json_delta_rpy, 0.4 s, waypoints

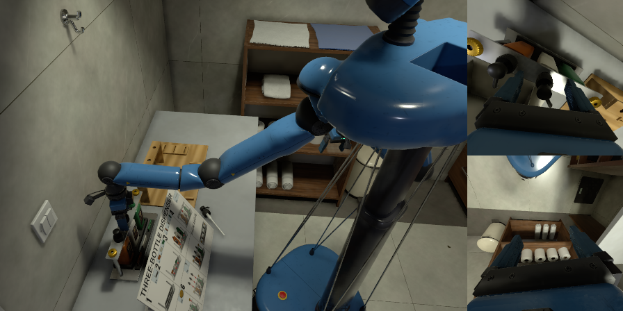R 250 -230 959, 24 -2 -97, 45 89 9, 94. L 455 690 992, 0 0 -100, 89 -46 0, 83. Base. Camera -352 888 1979, 56 -49 -67, -64 -77 2

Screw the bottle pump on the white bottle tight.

{"right": {"position": {"x": 0.1, "y": 0.0, "z": -0.1}}, "left": {"position": {"x": 0.0, "y": 0.6, "z": 10.0}, "rotation": {"roll": 0.0, "pitch": 0.0, "yaw": 21.9}}}
